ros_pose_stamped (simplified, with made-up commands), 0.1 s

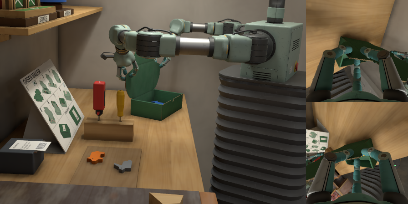R 633 -206 1060, 16 55 -82, -75 -47 -46, 22, tips 0 -18 146, 19 10 146, -15 9 146. L 627 120 1059, 18 -54 -82, 77 -44 46, 23, tips 0 19 147, 20 -11 146, -15 -9 147. Base. Camera -312 1636 1438, 45 -85 -27, -88 -48 5
right_pose: {position: {x: 0.6335, y: -0.2058, z: 1.0601}, orientation: {x: -0.855, y: 0.424, z: 0.050, w: 0.294}}
right_gripper: {position: 0.0221}
right_thumb: {thumb_x: 0.0000, thumb_y: -0.0183, thumb_z: 0.1465}
right_index: {index_x: 0.0190, index_y: 0.0104, index_z: 0.1461}
right_middle: {middle_x: -0.0149, middle_y: 0.0087, middle_z: 0.1462}
left_pose: {position: {x: 0.6273, y: 0.1195, z: 1.0594}, orientation: {x: 0.847, y: 0.439, z: -0.048, w: 0.296}}
left_gripper: {position: 0.0232}
left_thumb: {thumb_x: 0.0000, thumb_y: 0.0187, thumb_z: 0.1470}
left_index: {index_x: 0.0198, index_y: -0.0110, index_z: 0.1462}
left_middle: {middle_x: -0.0151, middle_y: -0.0087, middle_z: 0.1468}
base: {forward: 0.0000, left: 0.0000, turn_left: 0.000}

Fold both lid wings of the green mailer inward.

right_pose: {position: {x: 0.6330, y: -0.2053, z: 1.0594}, orientation: {x: -0.855, y: 0.425, z: 0.050, w: 0.294}}
right_gripper: {position: 0.0159}
right_thumb: {thumb_x: 0.0000, thumb_y: -0.0137, thumb_z: 0.1459}
right_index: {index_x: 0.0163, index_y: 0.0089, index_z: 0.1448}
right_middle: {middle_x: -0.0104, middle_y: 0.0063, middle_z: 0.1447}
left_pose: {position: {x: 0.6270, y: 0.1190, z: 1.0588}, orientation: {x: 0.847, y: 0.439, z: -0.047, w: 0.296}}
left_gripper: {position: 0.0163}
left_thumb: {thumb_x: 0.0000, thumb_y: 0.0137, thumb_z: 0.1454}
left_index: {index_x: 0.0164, index_y: -0.0092, index_z: 0.1447}
left_middle: {middle_x: -0.0100, middle_y: -0.0060, middle_z: 0.1446}
base: {forward: 0.0001, left: 0.0000, turn_left: 0.000}
